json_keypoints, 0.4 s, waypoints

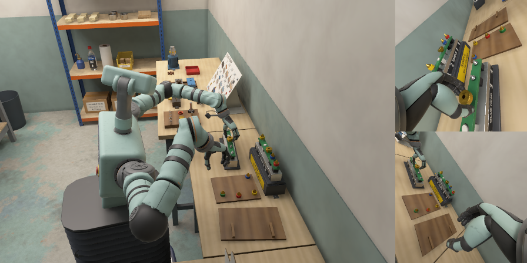R 348 -271 335, 0 0 -100, 98 17 0, 42, tips 13 12 105, 18 66 105, 3 67 105. L 579 178 101, 0 1 -100, -55 84 1, 34, tips 13 -17 105, 18 -64 105, 3 -62 105. Base. Camera 76 -1029 1002, 22 80 -55, 96 -27 -1
{"right": {"points": [347.8, -271.6, 455.3, 317.2, -276.8, 335.3, 378.1, -265.9, 335.3], "thumb": [13.0, 11.9, 104.7], "index": [18.3, 66.2, 105.5], "middle": [3.4, 66.6, 105.3]}, "left": {"points": [579.5, 177.3, 221.4, 564.5, 200.9, 101.6, 593.9, 155.8, 101.1], "thumb": [13.3, -16.5, 104.6], "index": [17.7, -63.8, 105.4], "middle": [3.1, -62.1, 105.3]}, "base": [0.0, 0.0, 0.000]}

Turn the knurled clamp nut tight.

{"right": {"points": [348.5, -272.0, 454.9, 317.6, -277.4, 334.9, 379.0, -266.5, 334.8], "thumb": [13.2, 11.1, 104.6], "index": [18.3, 66.3, 105.5], "middle": [3.4, 67.0, 105.4]}, "left": {"points": [579.3, 176.6, 220.9, 550.5, 182.5, 101.1, 606.7, 172.0, 100.7], "thumb": [13.7, -14.9, 104.6], "middle": [3.1, -64.9, 105.3]}}
